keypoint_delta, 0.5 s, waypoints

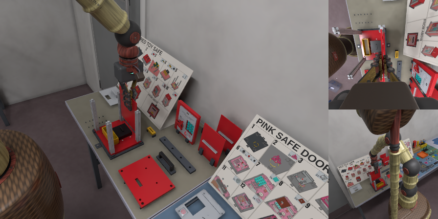R -97 542 682, -1 100 0, 81 1 58, 3. Base. Camera 1514, 4 63 77, 100 -7 0

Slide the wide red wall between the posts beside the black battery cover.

R500531500504501503496500497 B500500500
